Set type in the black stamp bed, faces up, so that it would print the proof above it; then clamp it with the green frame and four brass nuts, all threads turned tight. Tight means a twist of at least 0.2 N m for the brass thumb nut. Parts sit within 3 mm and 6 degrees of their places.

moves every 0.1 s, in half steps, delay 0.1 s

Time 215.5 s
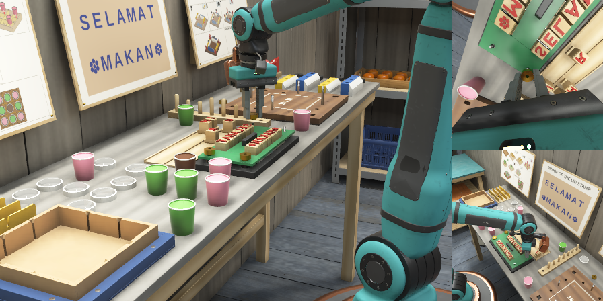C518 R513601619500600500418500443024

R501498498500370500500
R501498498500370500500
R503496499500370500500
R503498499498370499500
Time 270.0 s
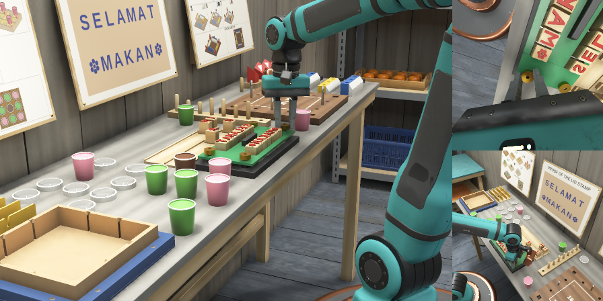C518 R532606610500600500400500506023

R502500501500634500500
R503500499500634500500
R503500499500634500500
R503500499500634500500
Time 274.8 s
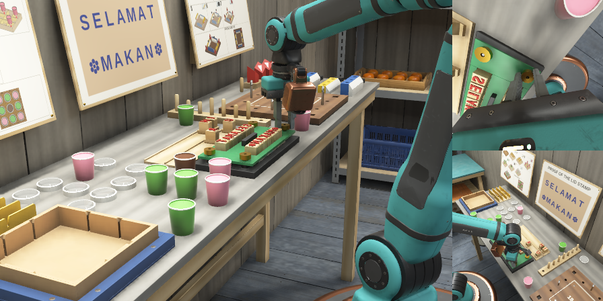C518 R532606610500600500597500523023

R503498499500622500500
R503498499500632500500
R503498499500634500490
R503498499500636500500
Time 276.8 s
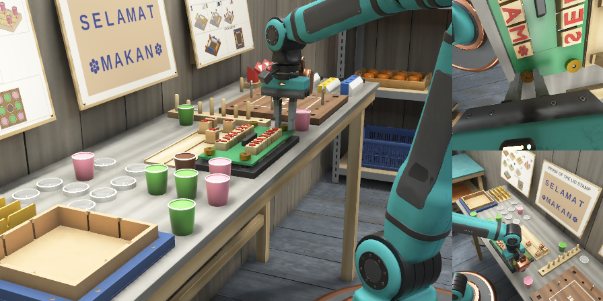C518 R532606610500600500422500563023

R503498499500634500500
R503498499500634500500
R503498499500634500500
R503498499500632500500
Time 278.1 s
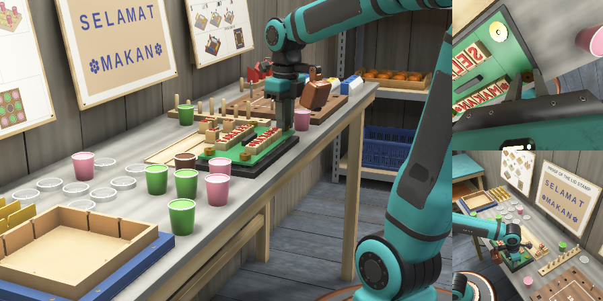C518 R532606610500600500567500574023

R503498499500450500500
R501498498500408500500
R500498500500378500500
R500498500500368500500
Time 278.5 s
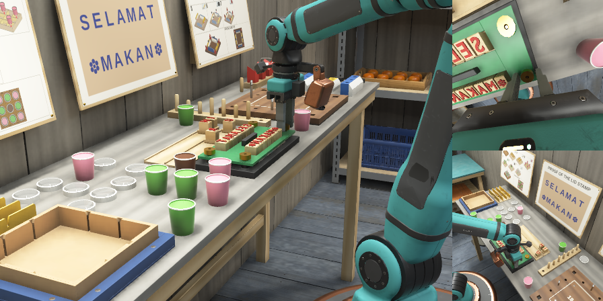C518 R532606610500600500537500593033

R501498498500366500500
R501498498500366500500
R501498498502366501500
R503498499502366501500
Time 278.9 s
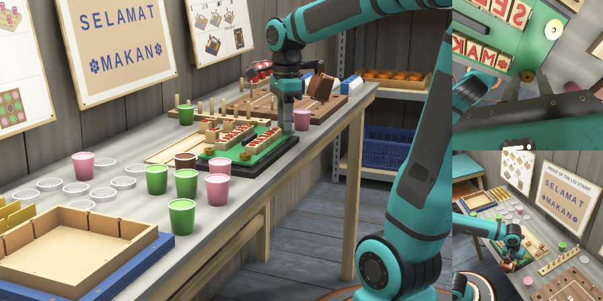C518 R532606610500600499458500591033

R503498499502366501500
R503498499500366500500
R501498498500366500500
R501498498500368500500
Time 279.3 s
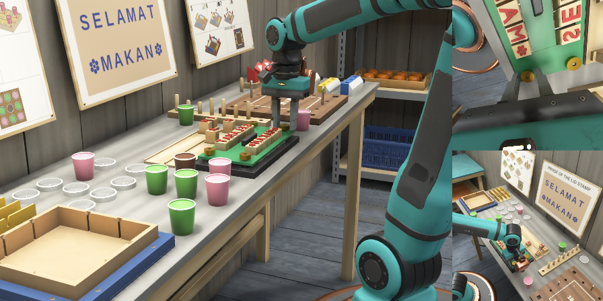C518 R532606610500600499405500531033

R501498498502368501500
R501498498502366501500
R503498499500366500500
R503498499500366500500
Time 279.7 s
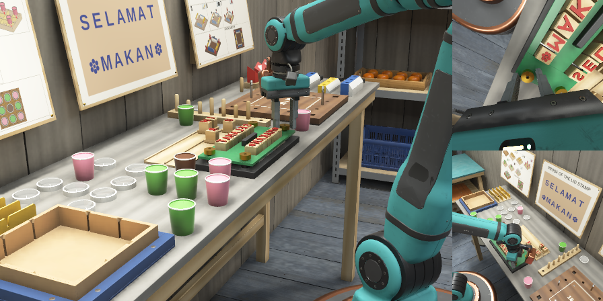C518 R532606610500600500413500451033

R503498499500366500500
R501498498499366502500
R501498498500366500500
R500498500500366500500
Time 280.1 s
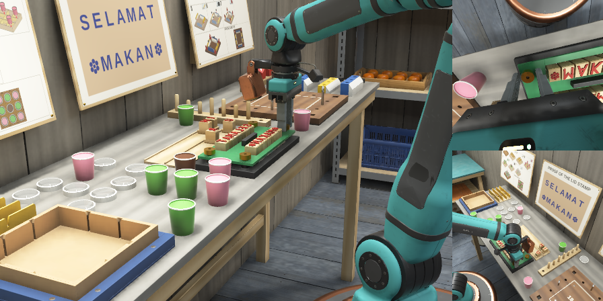C518 R532606610500600500476500403033

R502498501500366500500
R502498501500366500500
R503498499498368499500
R501498498498368499500
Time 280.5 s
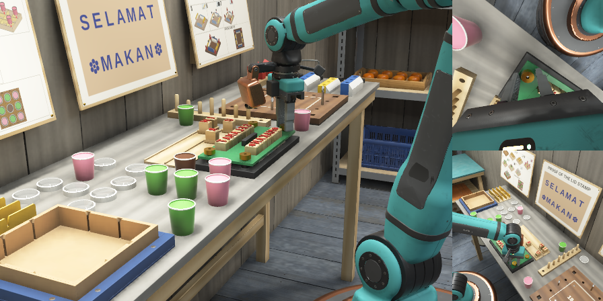C518 R532606610500600500555500416033

R501498498500366500500
R501498498500366500500
R501498498500366500500
R500498500500374500482
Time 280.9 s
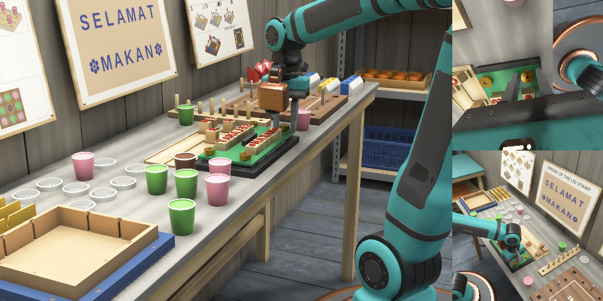C518 R532606610500600500598500483033

R500498500500414500500
R503498499500466500500
R503498499500536500500
R503498499500588500500
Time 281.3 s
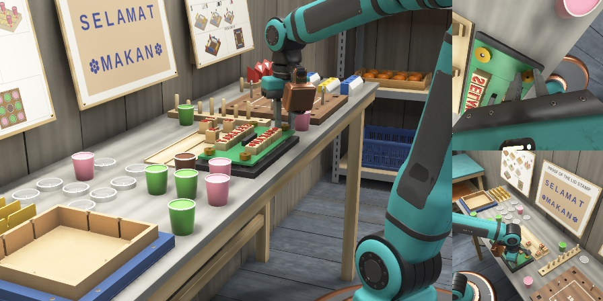C518 R532606610500600500596500527024

R503498499500622500500
R503498499500632500500
R503498499500636500500
R503498499500636500500
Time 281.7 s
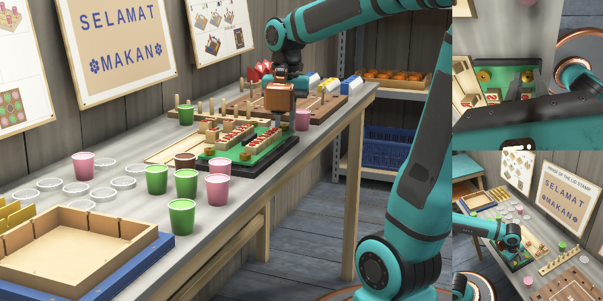C518 R532606610500600500591500458023

R503498499500636500500
R503498499500634500500
R503498499500634500500
R503498499500636500500
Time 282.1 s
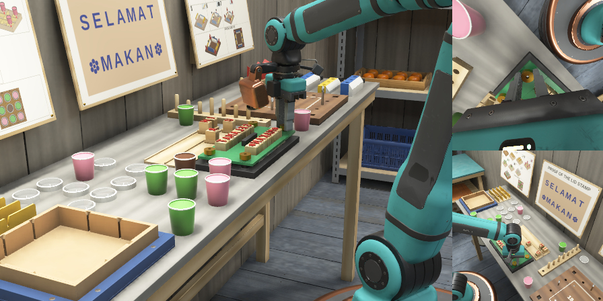C518 R532606610500600500532500405023

R503498499500636500500
R503498499500636500500
R503498499500634500500
R503498499500634500500
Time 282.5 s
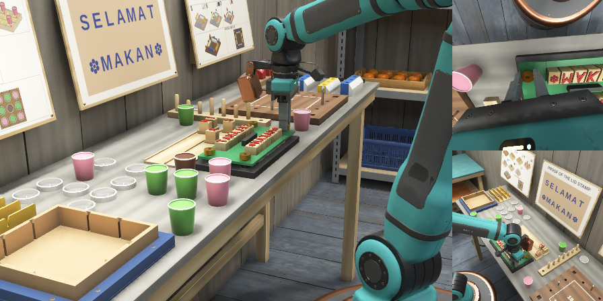C518 R532606610500600500452500412023

R503498499500636500500
R503498499500636500500
R503498499500636500500
R503498499500634500500
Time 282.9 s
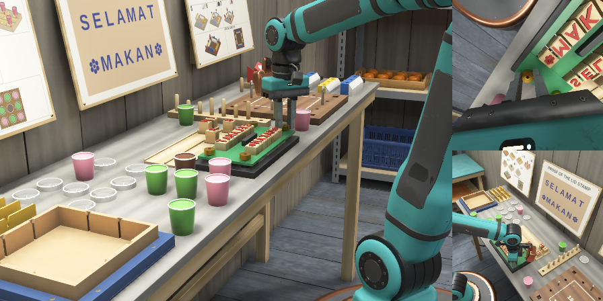C518 R532606610500600500403500475023

R503498499500634500500
R503498499500634500500
R503498499500634500500
R503498499500634500500
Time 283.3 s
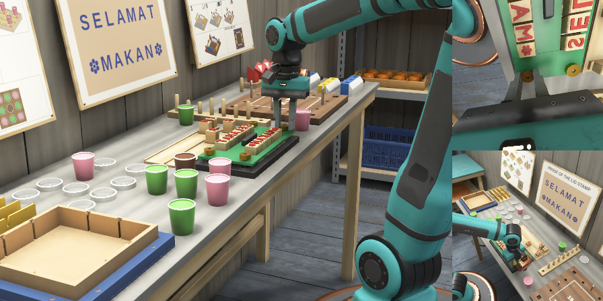C518 R532606610500600500416500554023

R503498499500634500500
R503498499500634500500
R503498499500634500500
R503498499500634500500
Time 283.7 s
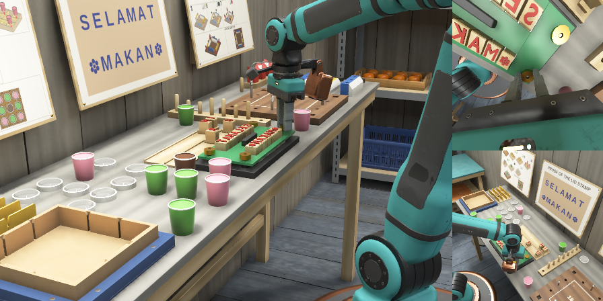C518 R532606610500600500482500598023

R503498499500634500500
R503498499500626500500
R503498499500588500500
R503498499500546500500
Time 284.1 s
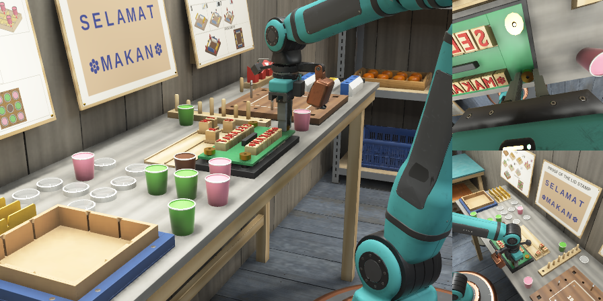C518 R532606610500600500557500582023

hold
hold
hold
R503498499500496500510
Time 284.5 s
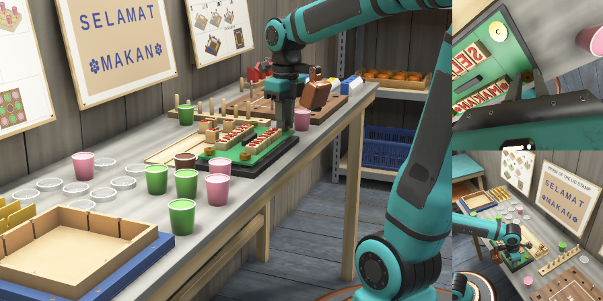C518 R532606610500600500567500574023

R503498499500488500500
R503498499500450500500
R500498500500408500500
R500498500500378500500
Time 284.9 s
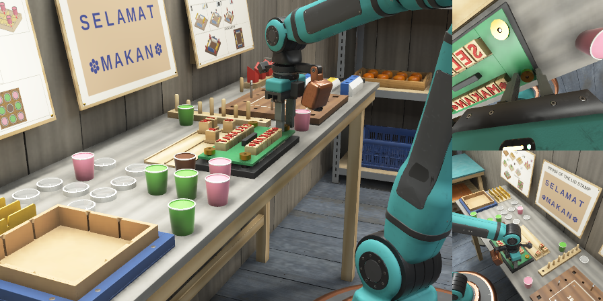C518 R532606610500600500553500585033

R500498500500368500500
R501498498500368500500
R501498498502366501500
R501498498502366501500
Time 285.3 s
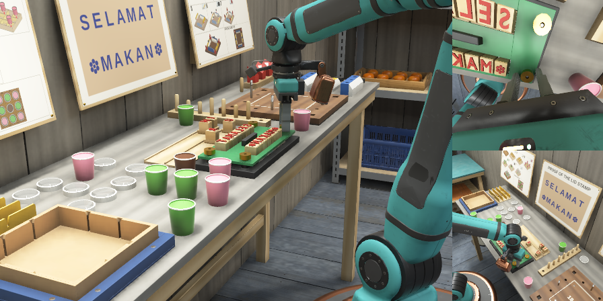C518 R532606610500600500477500597033

R501498498502366501500
R503498499500366500500
R503498499500366500500
R503498499500366500500
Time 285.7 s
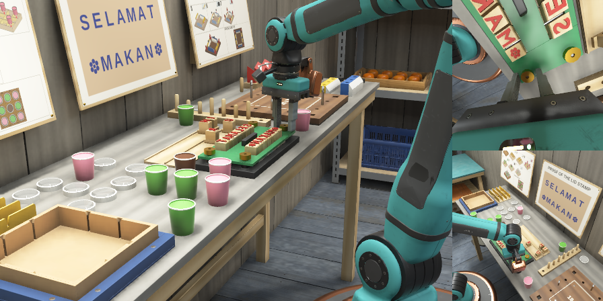C518 R532606610500600500413500549033

R501498498500366500500
R501498498502366501500
R501500498502368501500
R503498499500368500500
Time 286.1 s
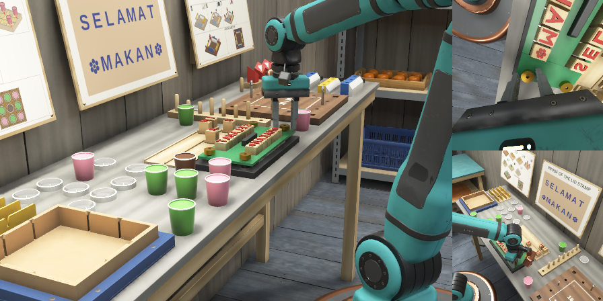C518 R532606610500600500405500470033

R503498499500366500500
R501498498500366500500
R501498498500366500500
R501498498500366500500
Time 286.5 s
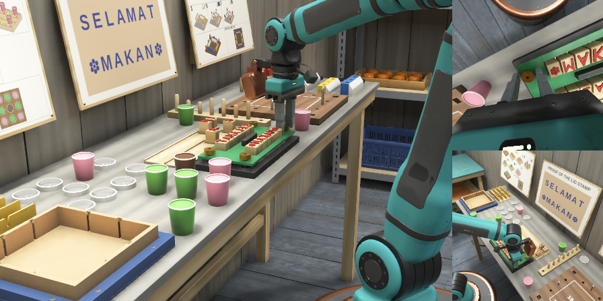C518 R532606610500600500457500410033

R502498501500366500500
R502498501500366500500
R503498499498366499500
R501498498498366499500
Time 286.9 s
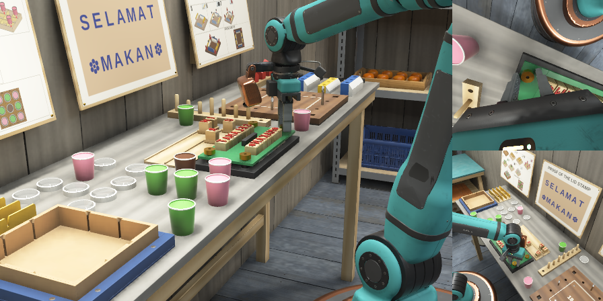C518 R532606610500600501536500407033

R501498498498366499500
R500498500500368500500
R502498501500368500500
R503498499500366500500
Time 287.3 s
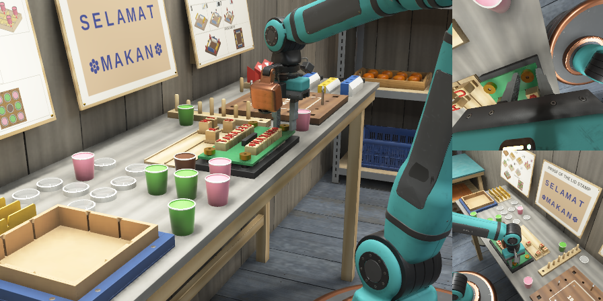C518 R532606610500600500593500463033

R501498498500374500482
R501498498500414500500
R501498498500466500500
R503498499500536500500
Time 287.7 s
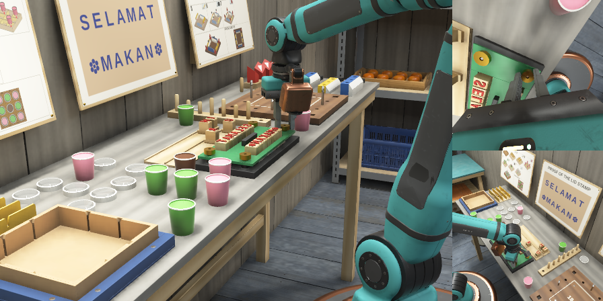C518 R532606610500600500596500528024

R503498499500588500500
R503500499500622500500
R503500499500632500500
R503500499500634500500
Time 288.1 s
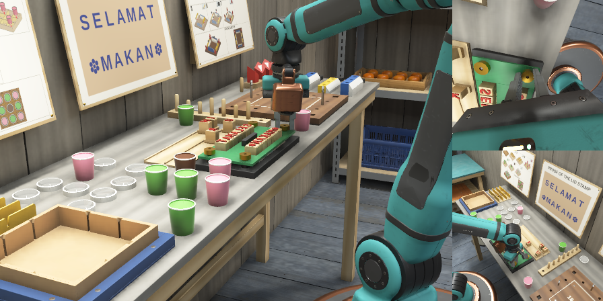C518 R532606610500600500597500478023

R503500499500636500490
R503500499500636500500
R503500499500636500500
R503500499500636500500
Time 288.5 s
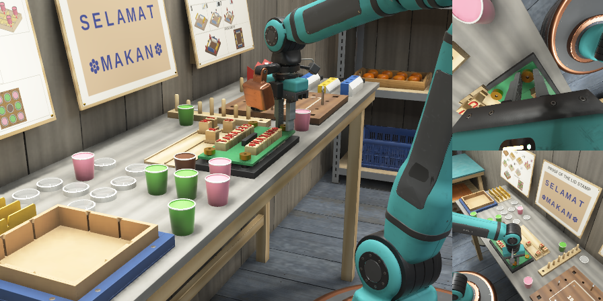C518 R532606610501600500550500414023

R503500499499636502500
R503500499499634502500
R503500499500634500500
R503500499500636500500
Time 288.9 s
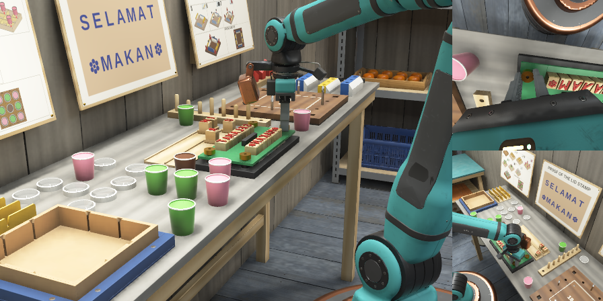C518 R532606610500600500472500404023

R503500499500636500500
R503500499500634500500
R503500499500634500500
R503500499500634500500
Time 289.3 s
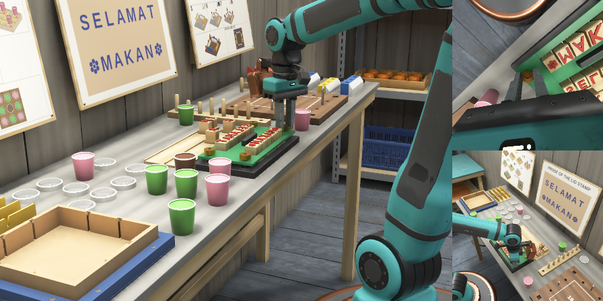C518 R532606610500600500410500455023

R503500499500634500500
R503500499500634500500
R503500499500632500500
R501498498500612500500
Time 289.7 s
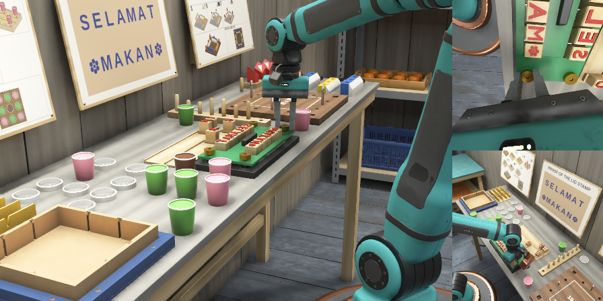C518 R532606610500600500406500535023

R501498498500590500500
R501498498500574500500
R503498499500568500500
R503498499500568500500
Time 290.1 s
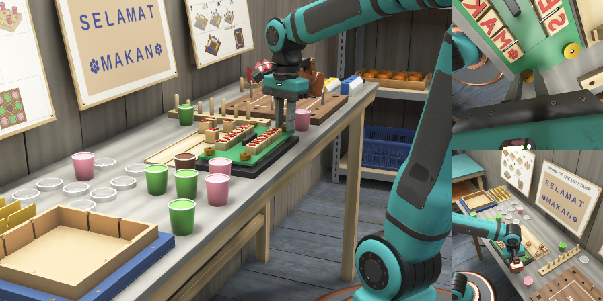C518 R532606610500600500439500579023

R503498499500568500500
R503498499500566500500
R503498499500566500500
R501498498500566500500
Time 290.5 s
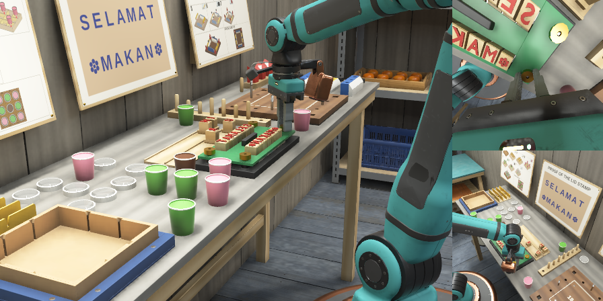C518 R532606610500600500476500597023

R501498498500568500500
R503498499500568500500
R501498498500482500500
hold
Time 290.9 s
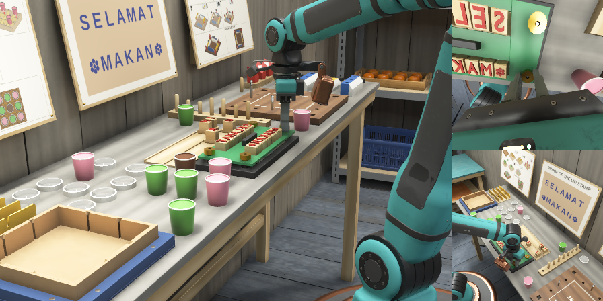C518 R532606610500600500514500599024

hold
hold
hold
R501498498500530500500
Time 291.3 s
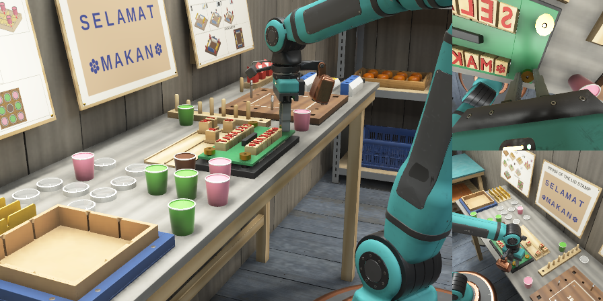C518 R532606610500600500494500600023

R501498498500556500500
R503498499500556500500
hold
R503498499
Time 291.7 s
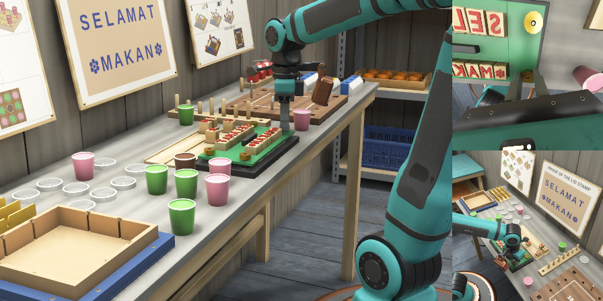C518 R532606610500600500519500598024

hold
hold
R501498498500502500512
hold
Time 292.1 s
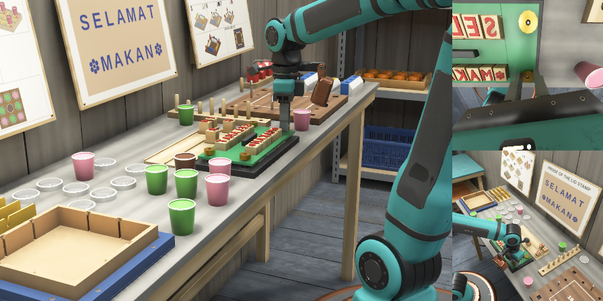C518 R532606610500600500521500598024

hold
hold
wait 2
R502484501
R502468501502500501524
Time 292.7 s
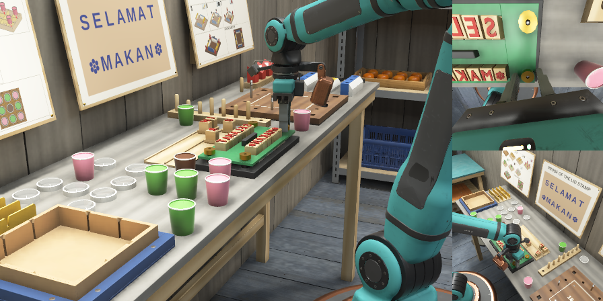C518 R532606610500600500522500598036

R501440498
R501416498500500500540
R501390498500500500520
R501376498
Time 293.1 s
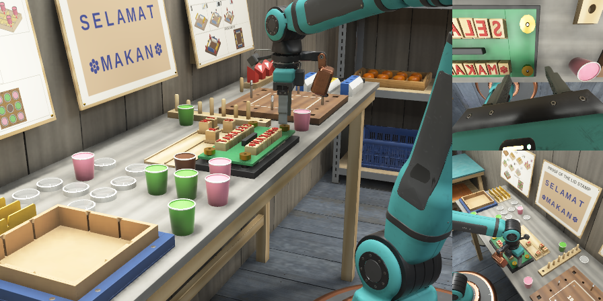C518 R532595610500600501522499598079

R501374498
R503386499
R503412499
R503438499
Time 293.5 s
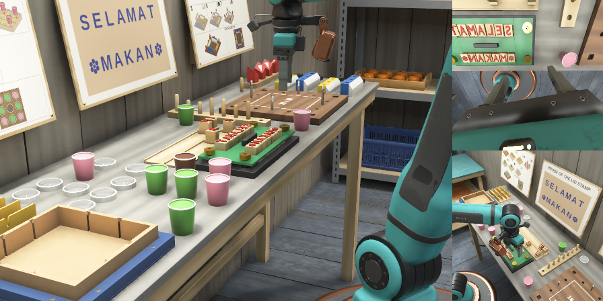C518 R532574610500600501522499598079

R501466498
hold
hold
hold
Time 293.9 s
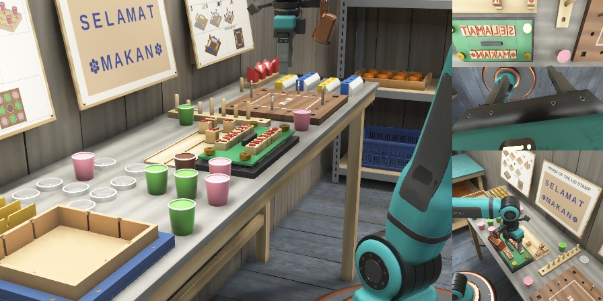C518 R532569610500600501522499598079

hold
hold
hold
hold
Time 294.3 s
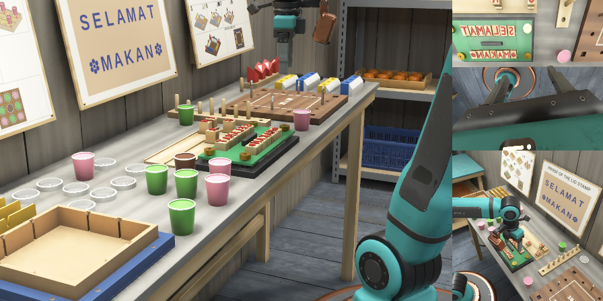C518 R532569610500600501522499598079

hold
hold
hold
hold
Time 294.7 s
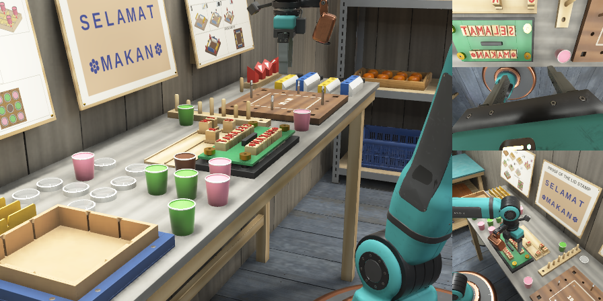C518 R532569610500600501522499598079

done
